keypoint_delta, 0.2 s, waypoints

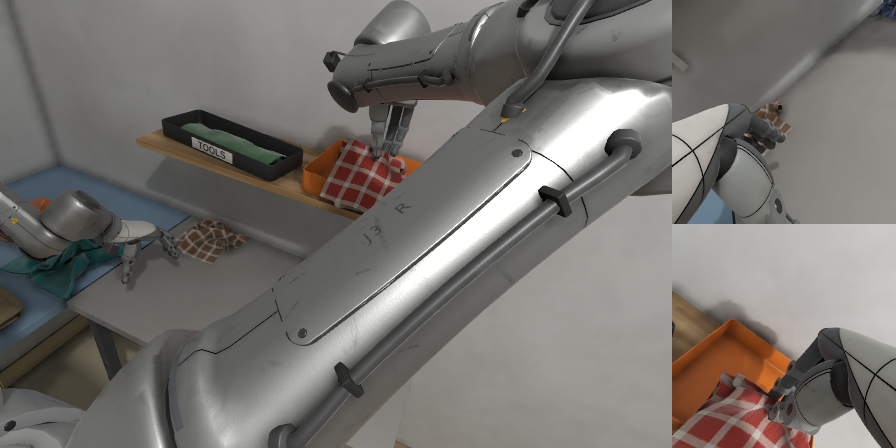R 119 271 655, 3 100 7, 38 -8 92, 2, tips 16 38 135, 25 55 136, 6 57 136, -11 52 131. L -358 648 678, 2 100 3, -54 4 -84, 104, tips 9 10 133, 25 -112 135, 6 -113 135, -11 -113 131. Base. Camera 752, 7 57 82, 99 -13 0

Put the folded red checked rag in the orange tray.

R507504516502501506499501498t503526490i496484494m499493496r500499500 L500500500t500500500i500500500m500500500r500500500
